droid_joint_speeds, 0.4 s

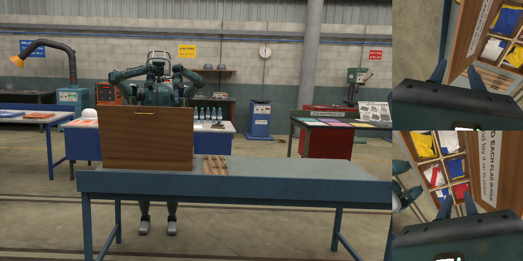R joints 116 15 -84 88 106 -102 -13, 437 -13 457, 16 -1 -99, 99 -2 16, 28. L joints 117 21 -99 54 99 -89 -60, 636 178 472, 34 -1 -94, -94 3 -34, 50. Torso joints 485. Base. Camera 2490 272 663, -98 2 -20, 1 100 3

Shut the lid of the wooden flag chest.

[0.04, -0.08, -0.01, -0.15, 0.03, -0.03, -0.04, 0.74, -0.07, -0.12, 0.00, -0.26, -0.01, 0.02, -0.14, 0.54, 0.000, 0.000, 0.000, 0.000]
